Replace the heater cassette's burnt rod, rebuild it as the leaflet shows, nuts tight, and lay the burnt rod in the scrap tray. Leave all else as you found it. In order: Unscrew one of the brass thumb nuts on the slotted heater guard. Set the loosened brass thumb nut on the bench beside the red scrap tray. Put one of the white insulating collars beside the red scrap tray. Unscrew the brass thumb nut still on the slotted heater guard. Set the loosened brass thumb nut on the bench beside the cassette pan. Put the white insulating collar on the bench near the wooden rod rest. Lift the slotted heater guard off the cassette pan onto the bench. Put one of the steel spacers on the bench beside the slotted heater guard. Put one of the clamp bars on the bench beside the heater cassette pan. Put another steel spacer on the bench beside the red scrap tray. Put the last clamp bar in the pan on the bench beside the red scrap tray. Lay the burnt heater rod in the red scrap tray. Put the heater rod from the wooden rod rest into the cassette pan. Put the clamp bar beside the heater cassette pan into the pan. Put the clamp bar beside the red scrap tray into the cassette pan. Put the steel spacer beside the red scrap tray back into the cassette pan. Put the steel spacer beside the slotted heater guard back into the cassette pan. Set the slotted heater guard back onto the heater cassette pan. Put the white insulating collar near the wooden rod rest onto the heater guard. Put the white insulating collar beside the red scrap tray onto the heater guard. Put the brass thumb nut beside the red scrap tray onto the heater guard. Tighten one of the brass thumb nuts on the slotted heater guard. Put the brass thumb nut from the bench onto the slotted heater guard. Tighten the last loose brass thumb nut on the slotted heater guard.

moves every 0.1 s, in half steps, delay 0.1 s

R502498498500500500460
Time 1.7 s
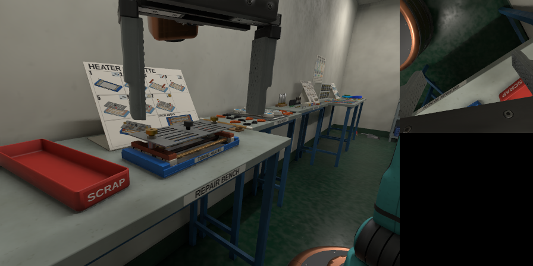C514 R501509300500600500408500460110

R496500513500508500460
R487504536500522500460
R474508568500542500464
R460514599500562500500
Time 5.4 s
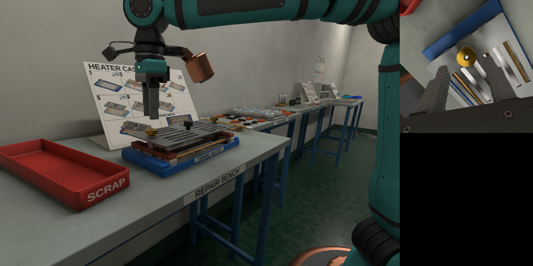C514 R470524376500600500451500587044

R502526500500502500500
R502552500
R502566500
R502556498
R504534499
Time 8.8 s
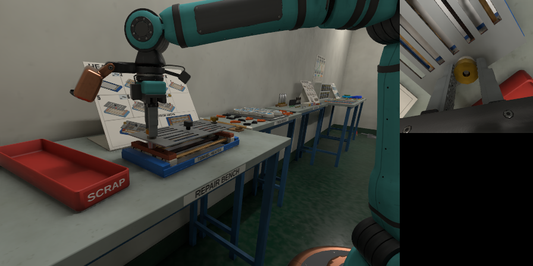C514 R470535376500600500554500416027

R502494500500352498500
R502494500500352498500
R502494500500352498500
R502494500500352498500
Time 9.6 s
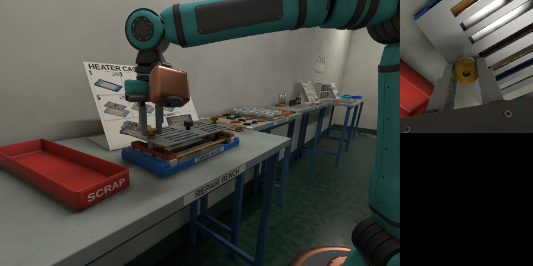C514 R470535376500600500579500561027

R502494500500406498500
hold
hold
hold
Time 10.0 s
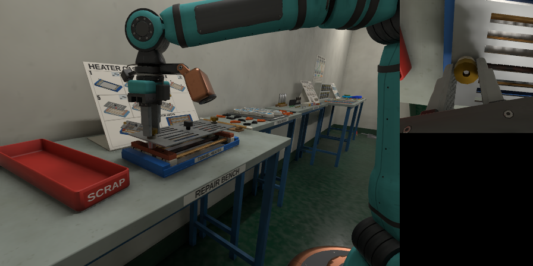C514 R470535376500600500531500595027

hold
R502494500502504500510
R502494500502522500509
R502494500502548500500
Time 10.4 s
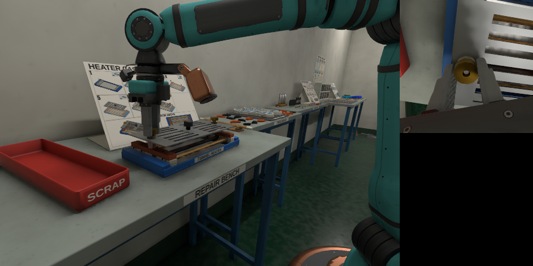C514 R470535376500600500529500596028

R502496498500584500500
R502498498500614500500
R502498498500632500500
R502498498500640500500
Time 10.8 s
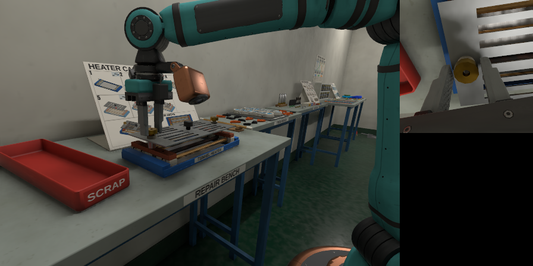C514 R470534376500600500563500578036

R502498498500642500500
R502498498500642502500
R502498500500642502500
R504498501500642502500
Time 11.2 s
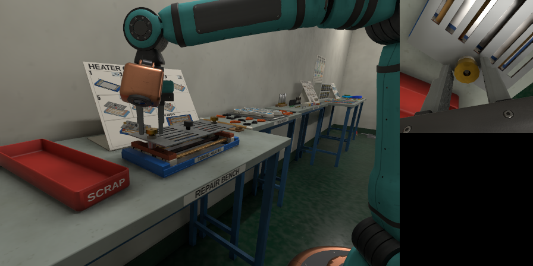C514 R470534376501600500599499510036

R504496499500642500500
R502496498500642500500
R502496498502642500500
R502498498502642500500
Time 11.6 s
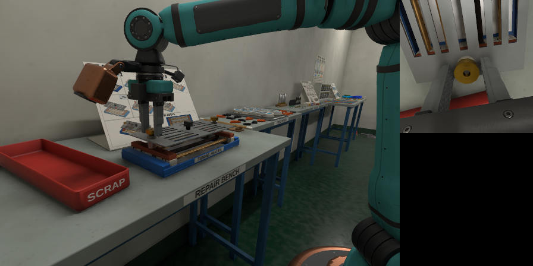C514 R470534376501600499576499435036

R502498498502642502500
R502498498502642502500
R502498498502642502500
R502498498502642500500
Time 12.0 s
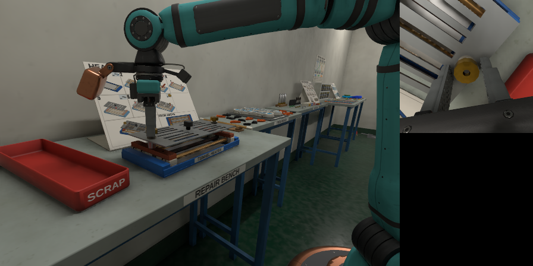C514 R470534376500600499507499400036

R502498498500642500500
R502498498500642500500
R502498498500642500500
R502496498502642500500
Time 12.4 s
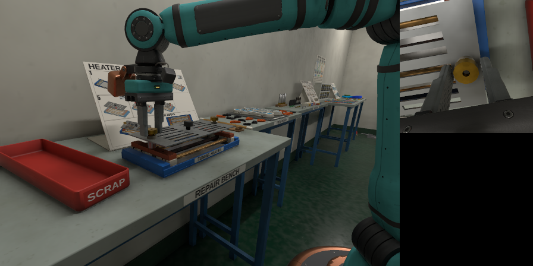C514 R470535376500600499433499426036

R502496500502642498500
R502496500502642498500
R502498500500642500500
R502498498500642500500
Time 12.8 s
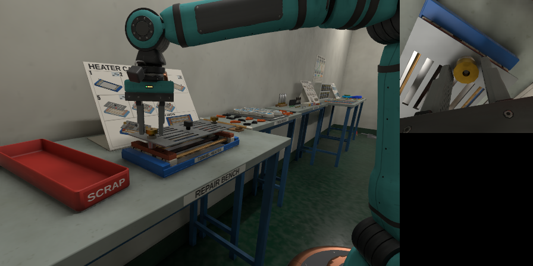C514 R470534376500600500400500497036

R502498498500642500500
R502498498500642500500
R502498498500614500500
R502498498500570500500
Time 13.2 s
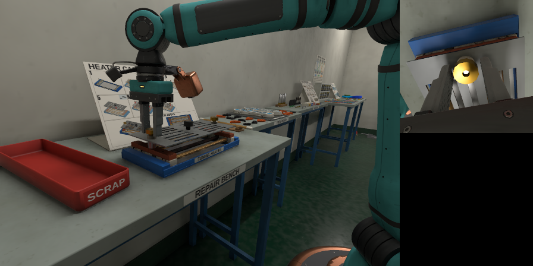C514 R470535376499600500428499570036

hold
hold
hold
hold
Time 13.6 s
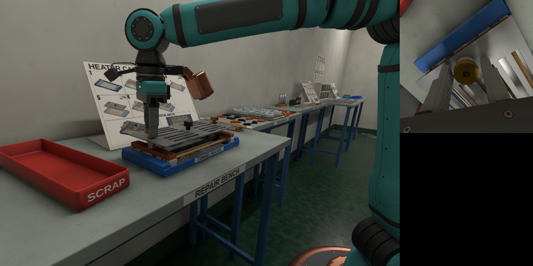C514 R470535376499600500453499588036

R504496501500478500464
R502496498500452500500
R502496498500416500500
R502496498500388500500
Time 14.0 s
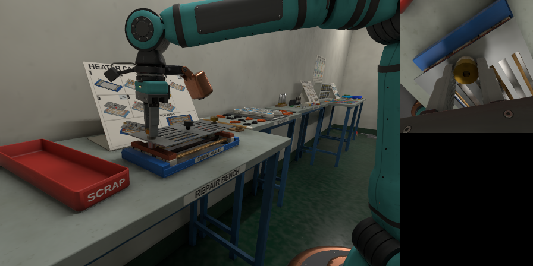C514 R470535376500600500445500583027

R502496498500368500500
R502496498500360500500
R502496498500358500500
R502496500500358500500
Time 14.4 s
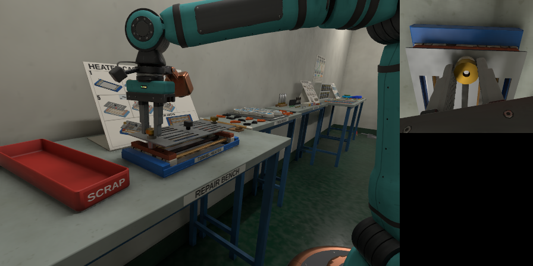C514 R470535376500600500405500531027

R502496500500358500500
R502496500500358500500
R502496498500358500500
R502496498500358500500
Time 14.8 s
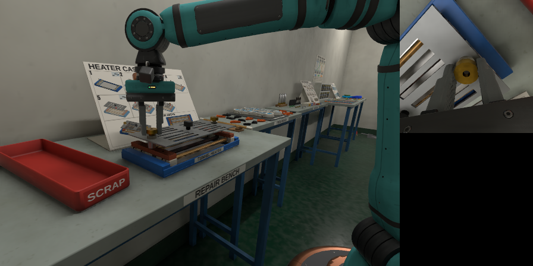C514 R470535376500600500412500453027

R502496498500358500500
R502496498500358500500
R502496498500358500500
R502496500500358500500
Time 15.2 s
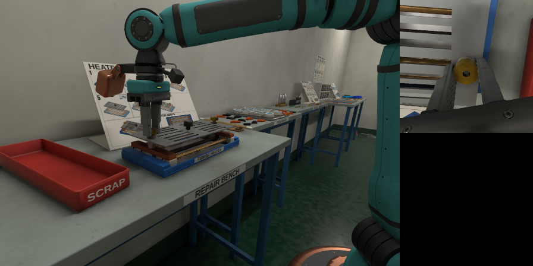C514 R470535376500600500472500404027

R502494500500358500500
R502494500500358500500
R502494500500358500500
R502494498500358500500
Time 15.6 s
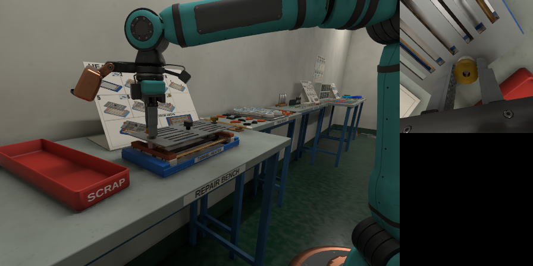C514 R470535376500600500550500413027

R502494498500358500500
R502494498500356500500
R502494500500356498500
R502494500500358498500
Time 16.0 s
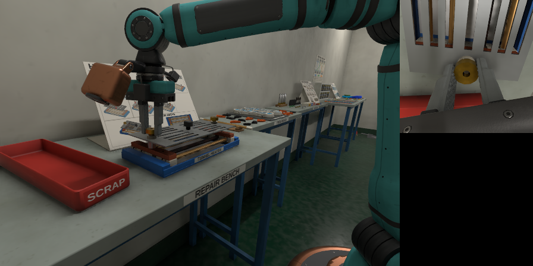C514 R470535376500600500597500476027

R502494500500358498500
R502492500500358498500
R502492500500358498500
R502492500500358500500
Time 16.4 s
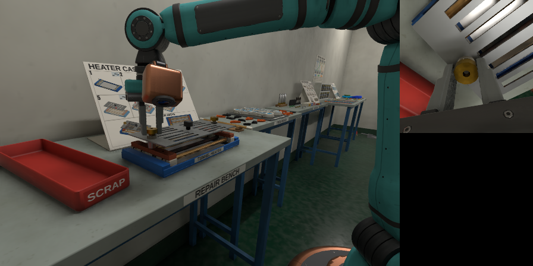C514 R470535376500600500585500553027

R502492500500386500500
R502492500500428500500
hold
hold
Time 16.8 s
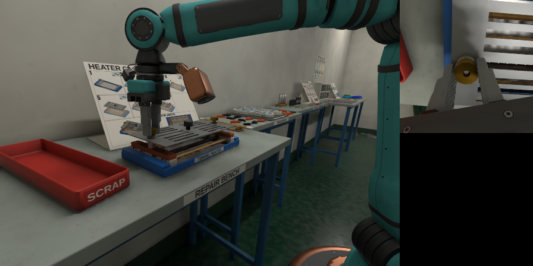C514 R470534376500600500533500594027

hold
hold
R502494500500524500510
R502494500500550500509
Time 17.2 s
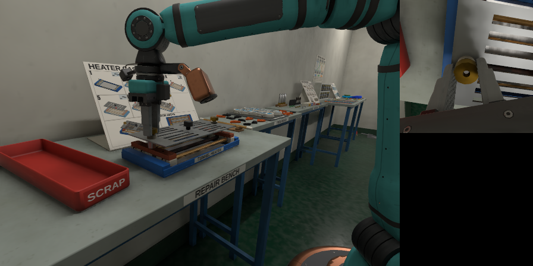C514 R470534376500600500529500596027

R502494498500586500500
R502498498500614500500
R502498498500632500500
R502498498500640500500
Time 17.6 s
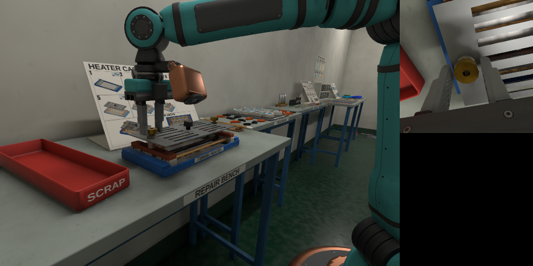C514 R470534376500600500570500572036

R502498498500642500500
R502498498500642500500
R504498499500642500500
R504498499500642502500
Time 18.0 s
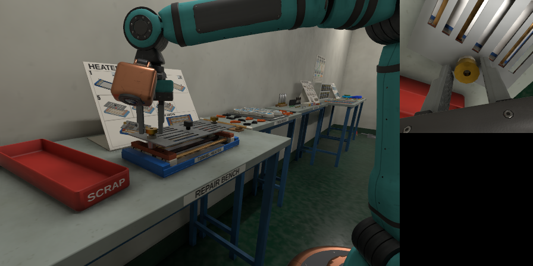C514 R470534376501600500600499500036

R504498499502642502500
R502496498502642502500
R502496498502642500500
R502498498500642500500
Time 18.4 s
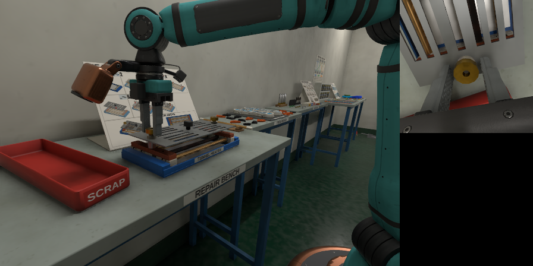C514 R470534376501600500570500428036

R502498500500642500500
R502498500500642502500
R502498498502642502500
R502498498502642500500
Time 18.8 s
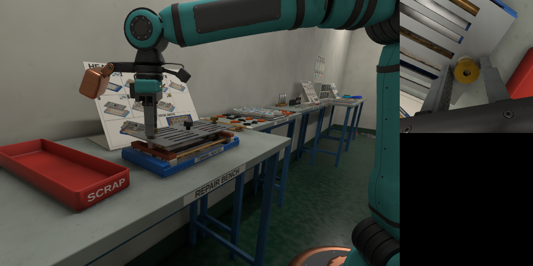C514 R470534376501600499497499400036

R502498498502642500500
R502496498502642500500
R502496498502642500500
R502496498500642500500
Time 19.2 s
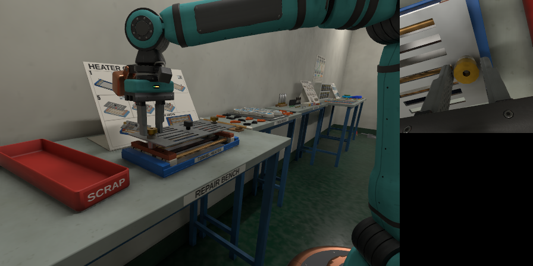C514 R470534376500600499426500433036

R502498498500642500500
R502498500500642500500
R502498498500642500500
R502498498500642498500
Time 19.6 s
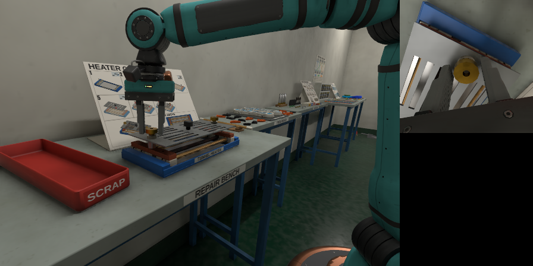C514 R470534376499600500400499507036

R502498498500642498500
R502498500500642498500
R502498500500614500500
R502496498500570500500
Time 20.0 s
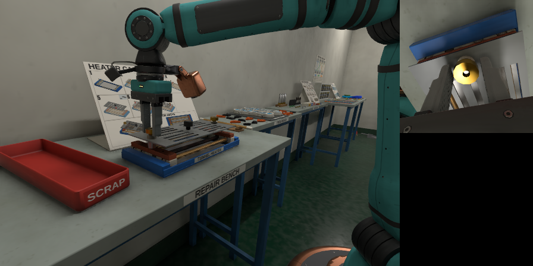C514 R470534376500600500435500576036

R502496498
hold
R502498500500502500500
hold
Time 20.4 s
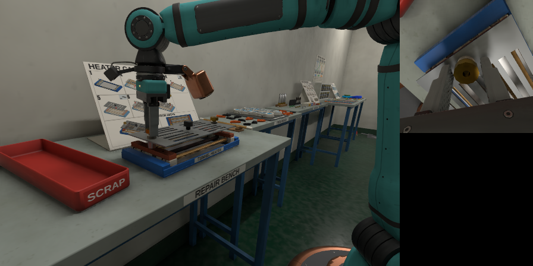C514 R470534376500600500453500588036

hold
R502498498500478500464
R502496498500452500500
R502496498500414500500
R502496498500386500500
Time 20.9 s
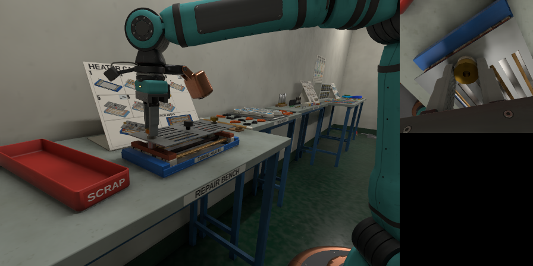C514 R470534376500600500445500584027

R502496498500368500500
R502496498500360500500
R502496498500358500500
R502496498500358500500
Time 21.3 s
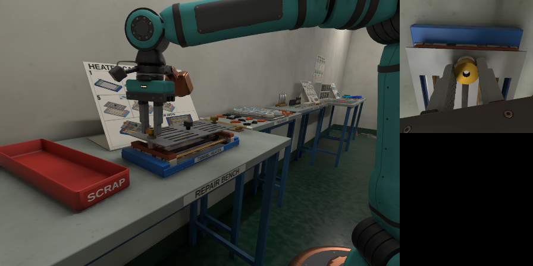C514 R470534376500600500405500531027

R502496498500358500500
R502496500500358500500
R502496500500358500500
R502496500500358500500
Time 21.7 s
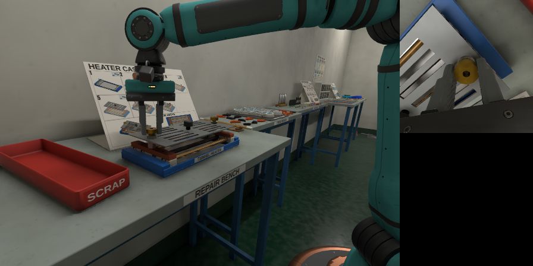C514 R470534376500600500412500453027

R502496498500358500500
R502496498500358500500
R502496498500358500500
R502496498500358500500
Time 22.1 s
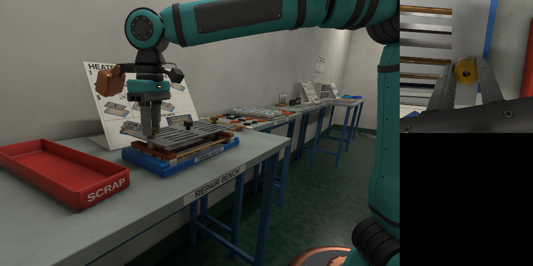C514 R470534376500600500473500404027

R502494498500358500500
R502494500500358500500
R502494500500358500500
R502494500500358500500
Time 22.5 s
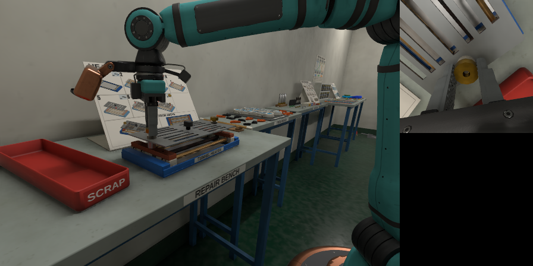C514 R470534376500600500550500413027

R502494498500358498500
R502494498500358498500
R502494498500358498500
R502494498500358498500
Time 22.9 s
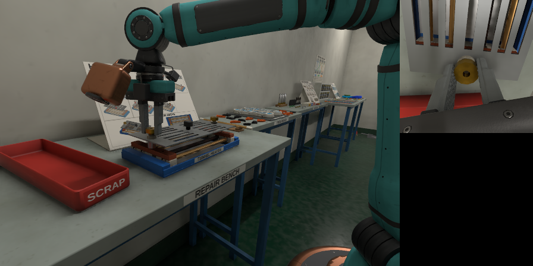C514 R470534376500600500597500476027

R502494498500356498500
R502492498500356498500
R502492500500358500500
R502492500500358500500
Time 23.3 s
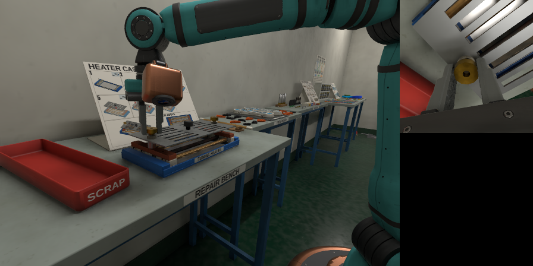C514 R470534376500600500585500553027

R502492500500386500500
R502492498500428500500
hold
hold
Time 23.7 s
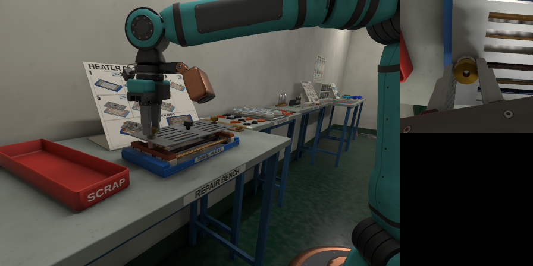C514 R470534376500600500533500594027

hold
hold
R502494500500522500510
R502494500500548500509
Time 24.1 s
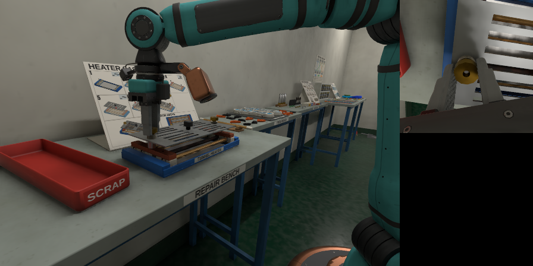C514 R470534376500600500529500596027

R502494500500586500500
R502498498500614500500
R502498498500632500500
R504498499500638500500
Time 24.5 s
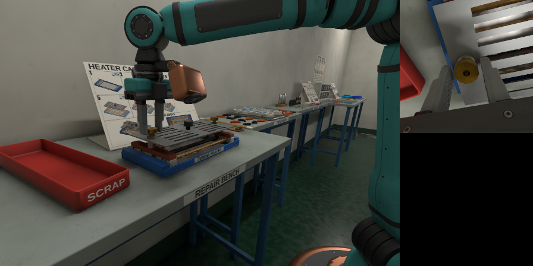C514 R470534376500600500570500572036

R504498499500642500500
R502498498500642500500
R502498498500642500500
R502498498500642500500
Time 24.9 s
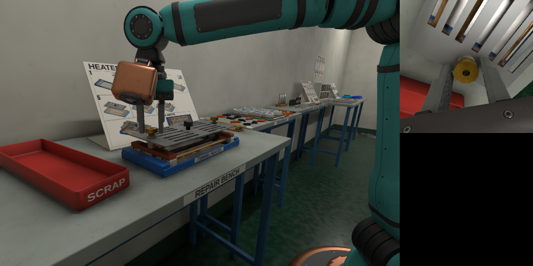C514 R470534376501600500600499500036

R502498498500642502500
R502498498502642502500
R502498498502642502500
R502498498502642500500
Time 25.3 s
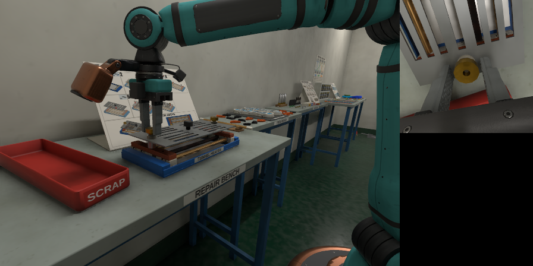C514 R470534376501600500570499428036

R502498498500642500500
R502498500500642500500
R504496501502642500500
R504496499502642500500
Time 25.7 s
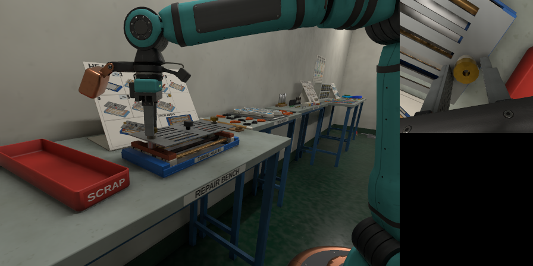C514 R470534376501600499497499400036

R502496498502642500500
R502498498502642500500
R502498498502642500500
R502498498502642500500
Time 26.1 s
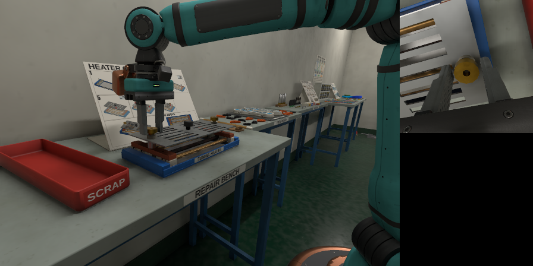C514 R470534376500600499426500433036

R502498498502642500500
R502498498500642500500
R502498500500642500500
R502498500500642500500
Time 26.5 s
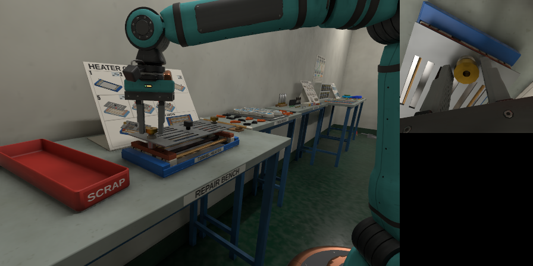C514 R470534376500600500400500507036

R502498500500642500500
R502498498500642500500
R502496498500614500500
R502496498500570498500
